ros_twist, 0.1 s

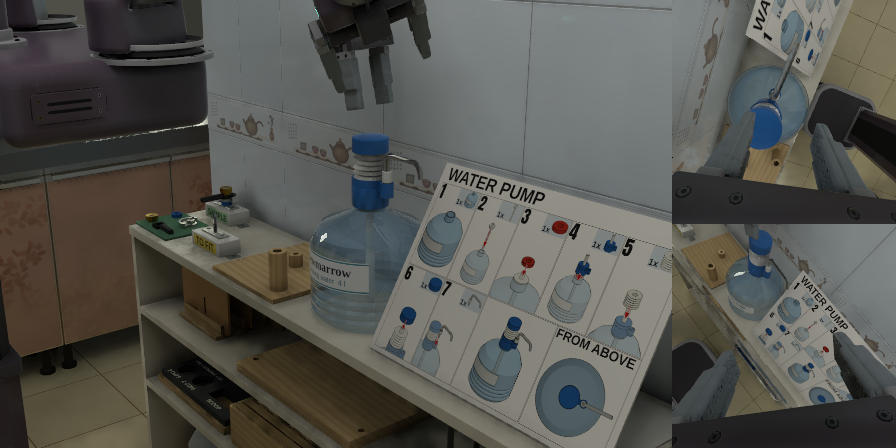R 300 -281 452, 56 39 -73, 80 -48 36, 94. L 468 -51 359, 4 -20 -98, -98 -19 0, 57. Base. Camera -337 -1069 583, 56 77 -31, 81 -59 -1

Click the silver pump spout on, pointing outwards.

right_twist: {linear: {x: 0.000, y: 0.000, z: 0.000}, angular: {x: 0.00, y: 0.00, z: 0.00}}
right_gripper: {position: 0.094}
left_twist: {linear: {x: -0.082, y: 0.109, z: 0.061}, angular: {x: -0.81, y: -0.32, z: 0.98}}
left_gripper: {position: 0.065}
cmd_vel: {linear: {x: 0.000, y: 0.000}, angular: {z: 0.00}}
